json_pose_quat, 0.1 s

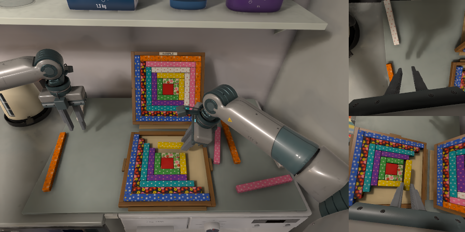R 627 -242 920, 16 30 -94, 98 7 19, 21. L 642 167 926, -1 0 -100, 28 -96 0, 33. Base. Camera 174 -250 1492, 71 8 -70, 13 -99 2
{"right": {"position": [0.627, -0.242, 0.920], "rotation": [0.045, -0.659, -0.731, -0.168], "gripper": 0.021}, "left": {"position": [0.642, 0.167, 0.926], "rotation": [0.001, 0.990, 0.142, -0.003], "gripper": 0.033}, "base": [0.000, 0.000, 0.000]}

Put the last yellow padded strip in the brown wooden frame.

{"right": {"position": [0.626, -0.239, 0.919], "rotation": [0.048, -0.655, -0.735, -0.169], "gripper": 0.010}, "left": {"position": [0.714, 0.216, 0.922], "rotation": [0.000, 0.988, 0.155, 0.001]}}
